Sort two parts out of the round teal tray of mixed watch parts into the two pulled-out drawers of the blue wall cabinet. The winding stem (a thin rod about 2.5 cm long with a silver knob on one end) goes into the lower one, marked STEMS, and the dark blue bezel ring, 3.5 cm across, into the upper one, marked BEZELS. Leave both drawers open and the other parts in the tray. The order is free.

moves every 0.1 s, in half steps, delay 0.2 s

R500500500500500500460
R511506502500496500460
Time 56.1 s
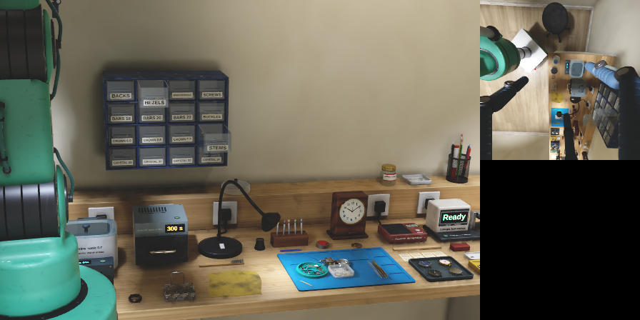C516 R367522639500600500417500556128e402456516

R527518505500492500460
R549530511500486500500
R568542515500480500500
R582550519500474500460
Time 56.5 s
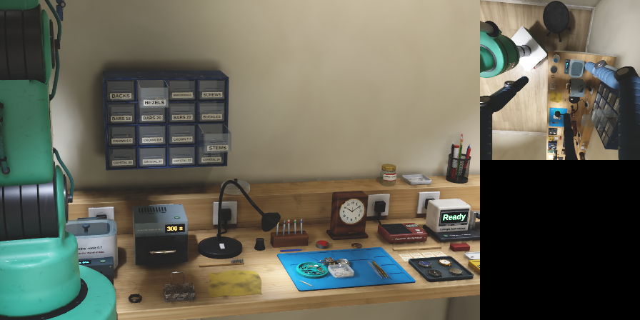C516 R373526640500600500414500550115e402457516

R589554519501472498460
R593558521501472498460
R593558521501470498460
R593558521501470498460
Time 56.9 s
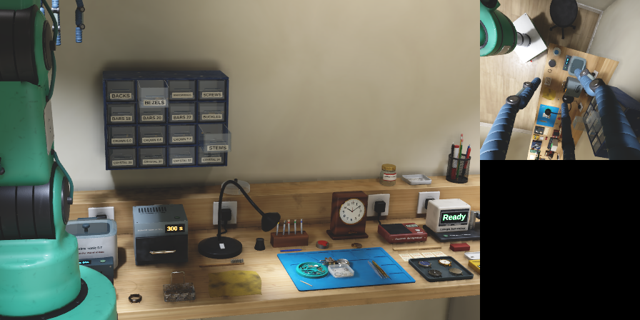C516 R391538644499600500405499532062e404458518

R594556519502472497474
R594558519502472497500
R594558522499470497500
R594560522499470497500
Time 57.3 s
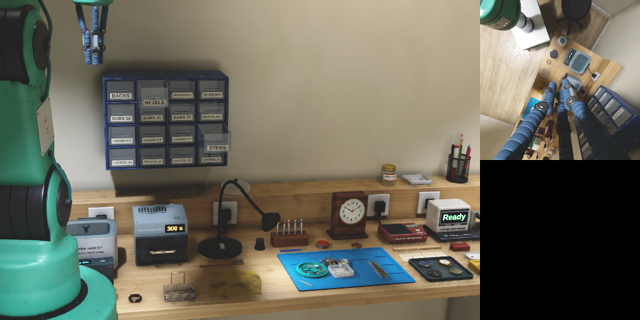C516 R408549648499600500401499513017e405459521

R593560524502470497500
R594558519502470497500
R593556521501470498500
R593558524501470498500
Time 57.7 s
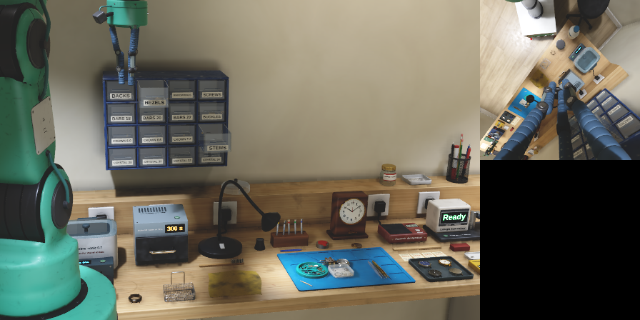C516 R431563653499600500401499488017e410461531

R593560521501472498500
R594558519502472497500
R594558522502470497500
R593558524502470497500
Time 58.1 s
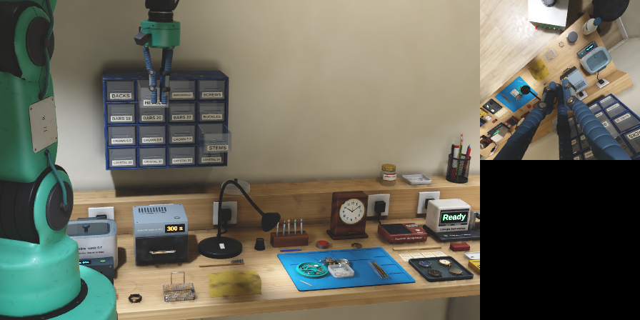C516 R451576658499600500406499467017e416465541

R593560521499470497500
R593558521499470497500
R594558522501470498500
R594558522502472497500
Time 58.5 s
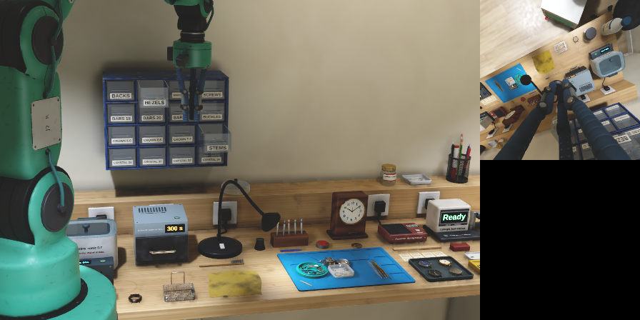C516 R471589663499600499415499447017e425470553

R594560522502472497500
R591558523501470498500
R593558524501470498500
R593558524501470498500
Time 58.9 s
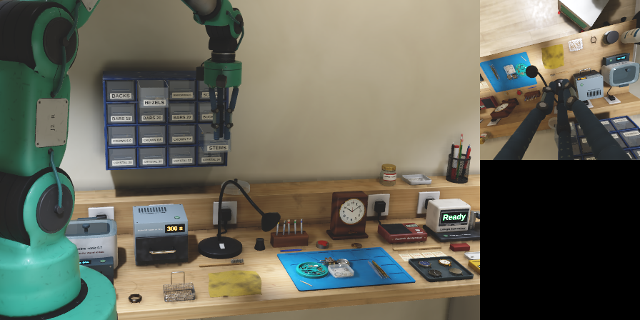C516 R491601667499600499429499430017e436478564

R591558523502470497500
R594558522502470497500
R594558522501472498500
R593560524501472498500
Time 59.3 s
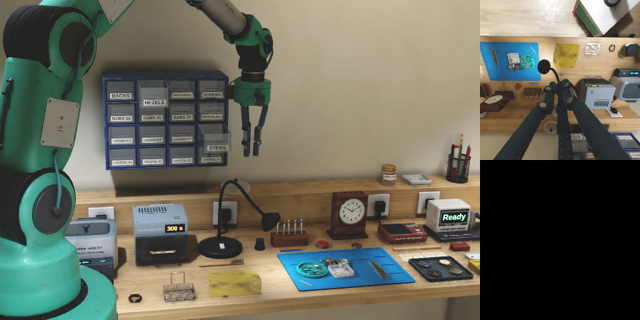C516 R511614672499600499446499416017e449488574

R591562523502470497500
R587564522502468497500
R585570521501468498500
R576580521501468498500
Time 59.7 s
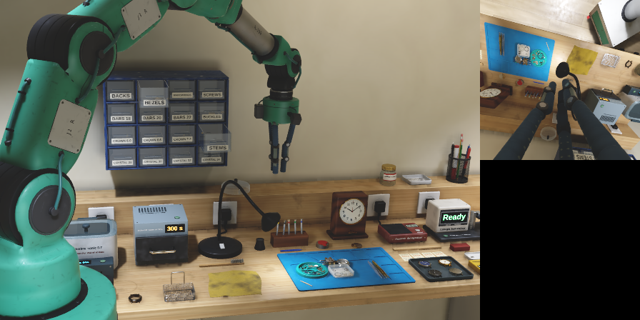C516 R531627676499600499466499406017e462501583

R569586518502468497500
R561592516502468497500
R553598513501474498500
R540604510501478498500
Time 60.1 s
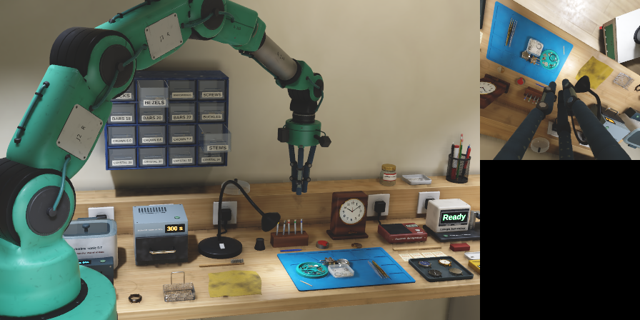C516 R546645680499600499490499401017e474517590

R529604510504480498500
R518608509504484498500
R510612506501484498500
R502604504501486498500
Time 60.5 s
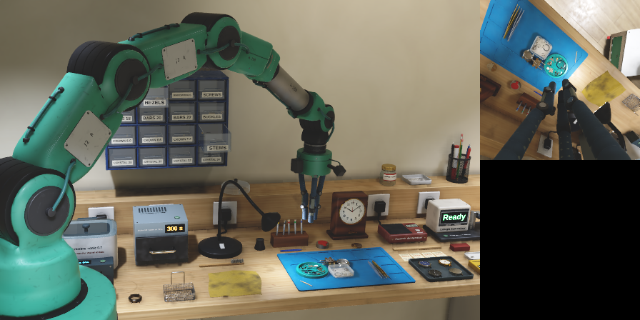C516 R553668681499600500504500400017e482533596

R495594501501488498500
R495574501502490497500
R495556501501492498500
R496530500
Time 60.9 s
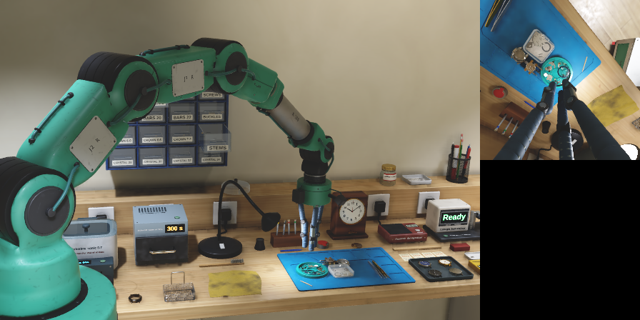C516 R553689681500600499514499401017e484545600

R498512499
hold
hold
hold
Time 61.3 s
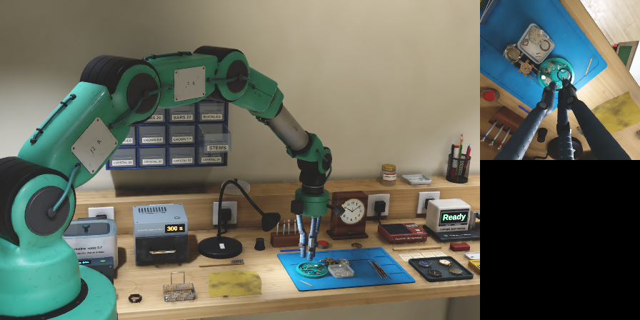C516 R553693682500600500516500401017e485547600

R500502500
R500506500
R500508500
R500508500
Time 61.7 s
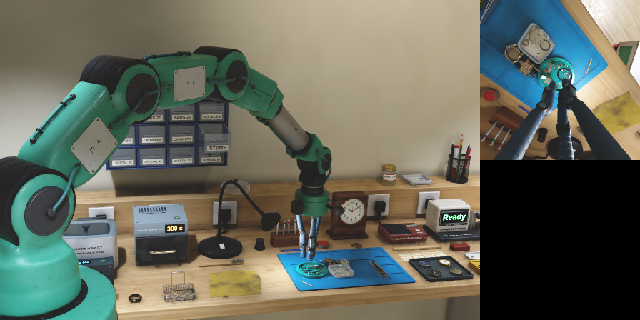C516 R553693682500600500516500401017e485548601

R502508501
R502510501
R500510500
R500510500
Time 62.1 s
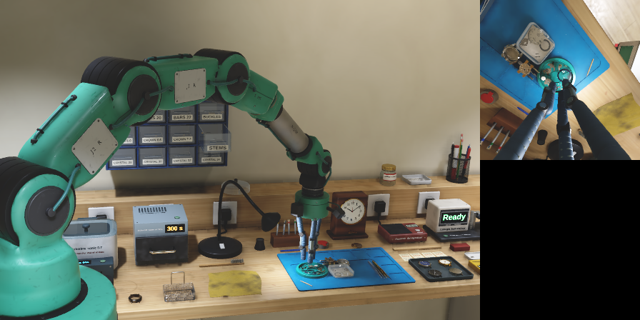C516 R553695682500600500516500401017e485549601

R502508501
R503508499
R503508499
R500508500
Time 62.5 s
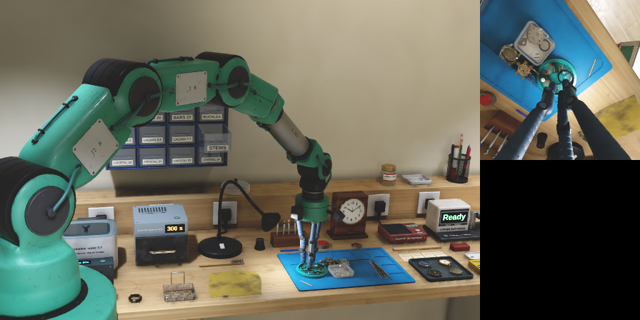C516 R553698682500600500516500401017e486551601

R500508500
R500510500
R500510500
R500510500
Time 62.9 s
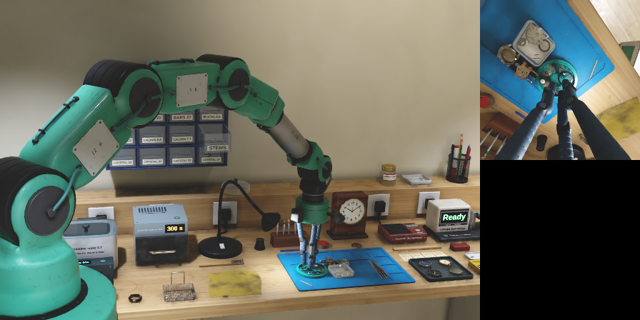C516 R553699682500600500516500401017e486553602

R500508500
R501510498
R500510500
R500508500
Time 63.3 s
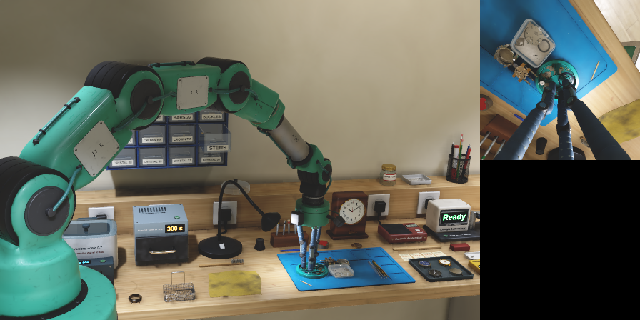C516 R554702682500600500516500401017e486554602

R500508500
R498512499
R500500500
R498500499
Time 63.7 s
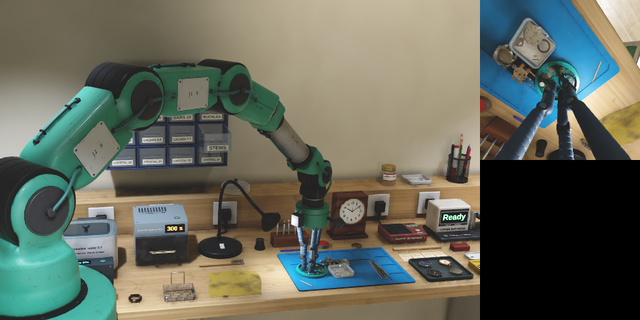C516 R554703682500600500515500401016e487555602

hold
hold
R500500500
hold
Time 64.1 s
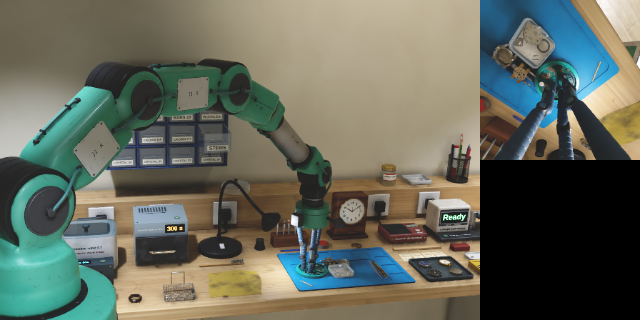C516 R554702682500600500516500401017e487555602

hold
hold
hold
hold
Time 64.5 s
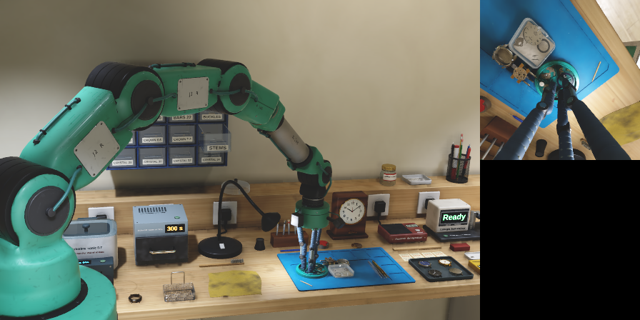C516 R554702682500600500516500401017e487555602

hold
hold
hold
hold
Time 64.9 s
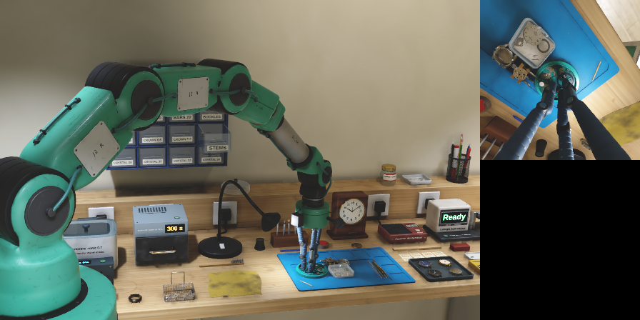C516 R554702682500600500516500401017e487555602

hold
hold
hold
hold
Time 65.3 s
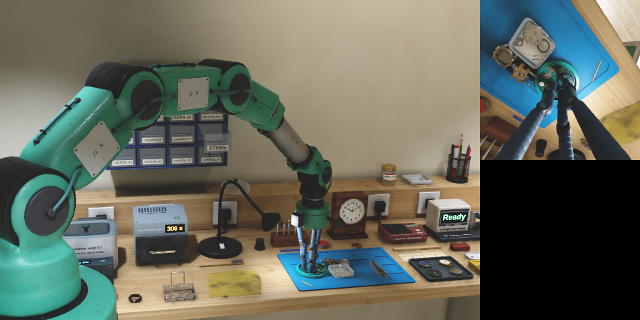C516 R554702682500600500516500401017e487555602

hold
hold
hold
hold
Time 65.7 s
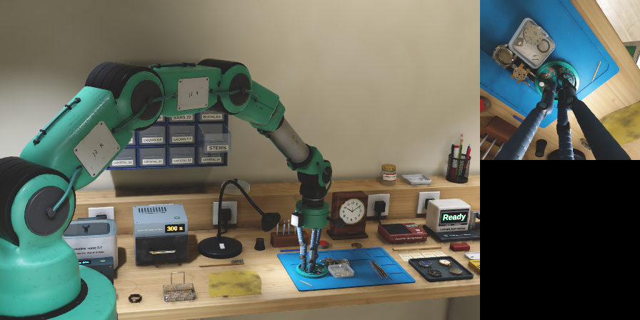C516 R554702682500600500516500401017e487555602

hold
hold
hold
hold
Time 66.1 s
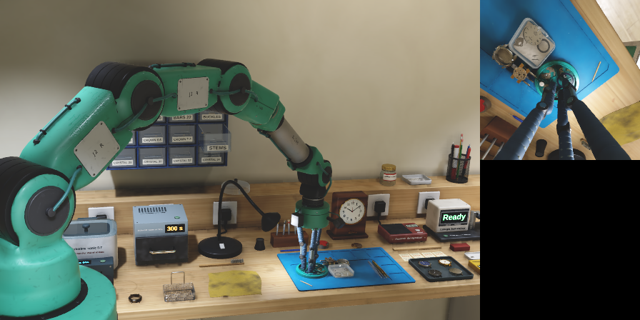C516 R554702682500600500516500401017e487555602

hold
hold
hold
hold
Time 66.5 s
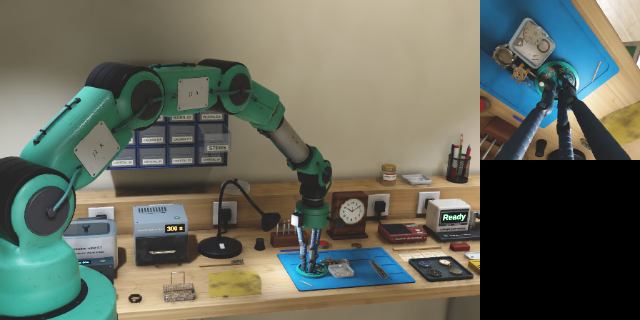C516 R554702682500600500516500401017e487555602

hold
hold
hold
hold
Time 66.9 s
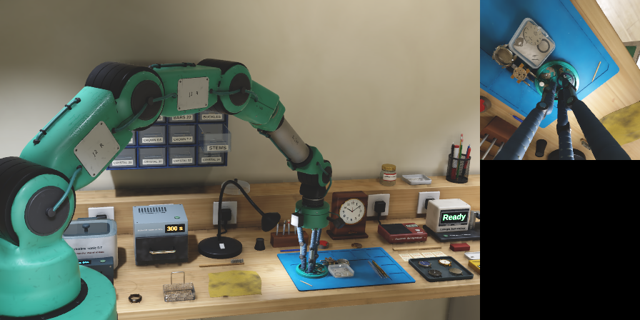C516 R554702682500600500516500401017e487555602

hold
hold
hold
R500502500500498500500
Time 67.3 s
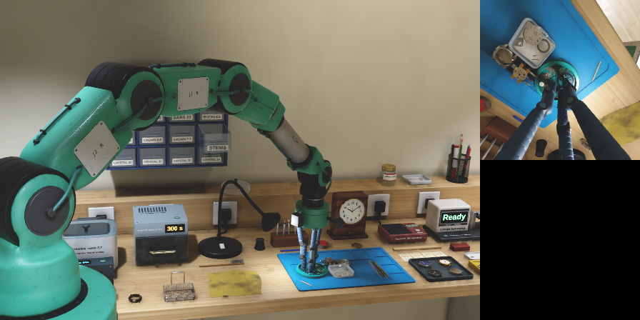C516 R554702682500600500516500401017e487555602

R498504499500498500491
hold
hold
hold
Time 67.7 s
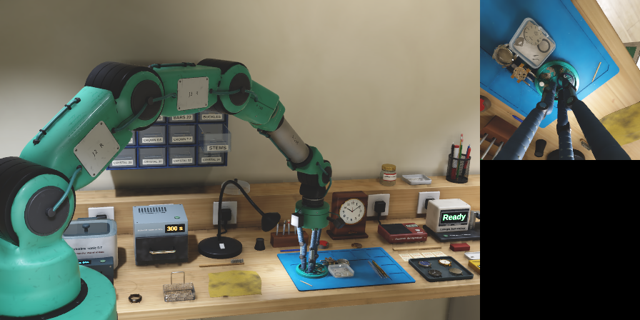C516 R554702682500600500516500401017e486554602

hold
R500502500
R500502500502500501497
hold
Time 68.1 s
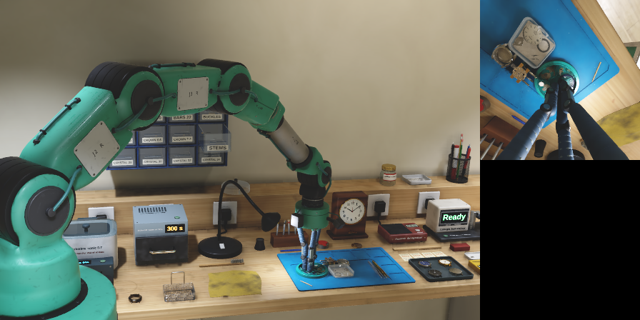C516 R553703682500600500516500401007e486555602

R500500500500500500500
R500492500
R500484500
R500484500
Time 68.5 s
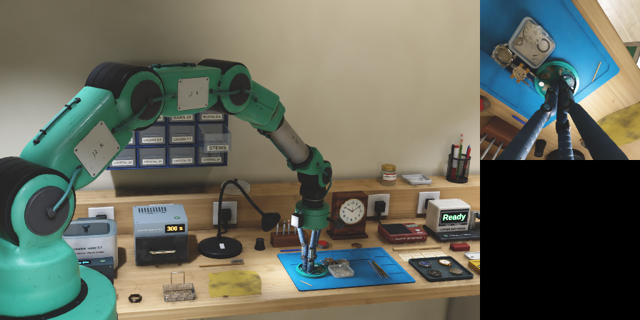C516 R553702682500600500516500401006e486554602

R500492500
hold
hold
hold
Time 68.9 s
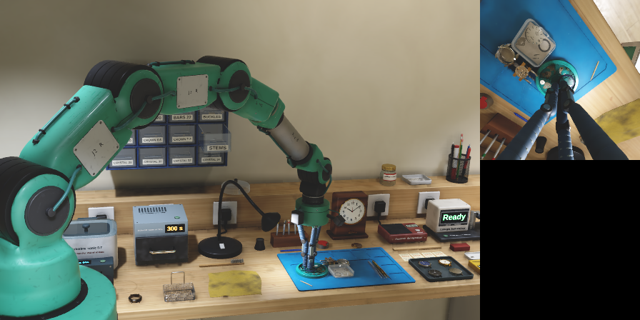C516 R553700682500600500516500401006e486553602

hold
R501474498
R503448499
R504418500
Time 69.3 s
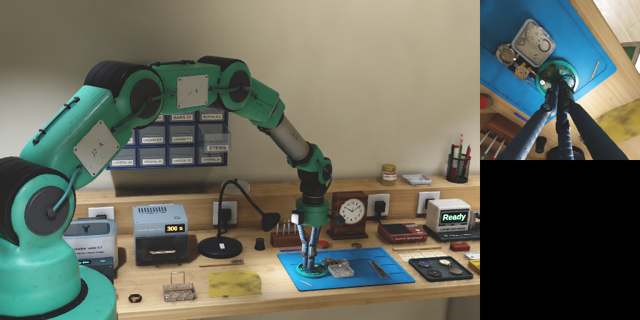C516 R553699682500600500516500401006e486552601

R504406498
R505392499
R503386499
R499386502
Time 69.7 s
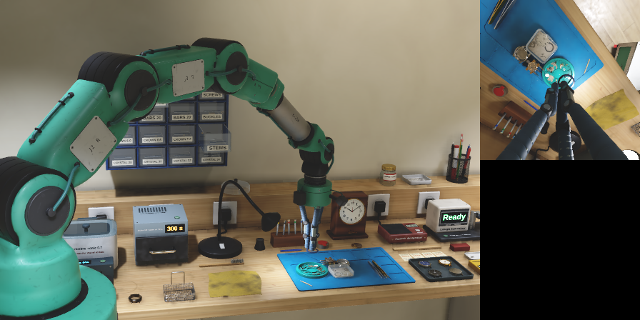C516 R554682681500600500516500401006e484543599

R493388503
R484388507
R475390511
R463394515
